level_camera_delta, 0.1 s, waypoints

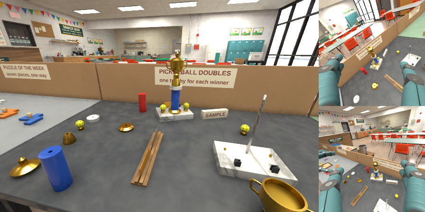R 217 -243 202, -39 23 89, 92 5 39, 126, tips 0 -75 146, 12 74 147, -12 74 147. L -131 -152 292, 63 36 69, 56 40 -72, 126, tips 0 75 145, 12 -74 147, -12 -74 147. Base. Head 13 22. Camera 1055, 0 38 93, 100 0 0

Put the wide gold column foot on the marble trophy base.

R499499498500500500500 L499500499500500500500 B510487509
